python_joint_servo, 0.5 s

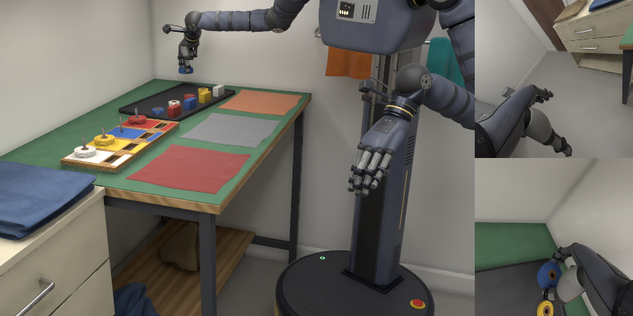R joints -47 42 65 75 25 -71 66, 31 -826 97, 0 0 -100, -44 -90 0, 50, tips 15 13 124, 24 77 126, 6 78 125, -10 42 56, -22 41 51. L joints -3 29 -2 124 21 -81 17, 454 287 114, 0 0 -100, -100 0 0, 96, tips 15 12 123, 21 -106 124, 4 -106 125, -13 -107 122, -28 -104 102. Torso joints 776. Base. Camera 1400 845 596, -65 -66 -38, -71 70 0
right.servo_j([-0.824, 0.733, 1.140, 1.303, 0.442, -1.240, 1.154])
right.gripper.move(0.050)
right.move_thumb(0.015, 0.013, 0.124)
right.move_index(0.024, 0.077, 0.126)
right.move_middle(0.006, 0.078, 0.125)
right.move_ring(-0.010, 0.042, 0.056)
right.move_little(-0.022, 0.041, 0.051)
left.servo_j([-0.049, 0.510, -0.027, 2.169, 0.371, -1.411, 0.303])
left.gripper.move(0.096)
left.move_thumb(0.015, 0.012, 0.123)
left.move_index(0.021, -0.106, 0.124)
left.move_middle(0.004, -0.106, 0.125)
left.move_ring(-0.013, -0.107, 0.122)
left.move_little(-0.028, -0.104, 0.102)
torso.move(0.776)
base.move(0.000, 0.000, 0.000)

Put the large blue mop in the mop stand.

right.servo_j([-0.846, 0.727, 1.120, 1.566, 0.479, -1.344, 1.123])
right.gripper.move(0.035)
right.move_thumb(0.017, 0.036, 0.120)
right.move_index(0.023, 0.066, 0.124)
right.move_middle(0.006, 0.065, 0.122)
right.move_ring(-0.010, 0.043, 0.056)
right.move_little(-0.021, 0.042, 0.051)
left.servo_j([-0.049, 0.510, -0.027, 2.168, 0.370, -1.410, 0.303])
